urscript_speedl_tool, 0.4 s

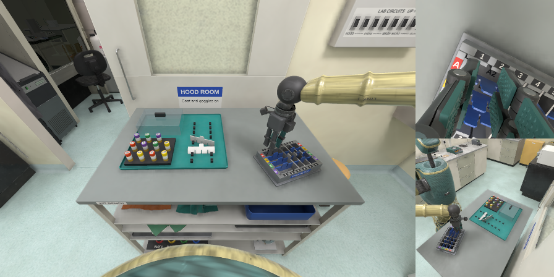R 270 450 480, 1 100 1, 86 -1 50, 24. Head 11 42. Camera 554, 0 66 75, 100 0 0

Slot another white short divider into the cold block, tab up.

speedl(in_tool([0.171, -0.145, -0.006, 0.01, 0.00, -0.50]), a=5)
rq_move(200)
set_head([0.00, 0.00])
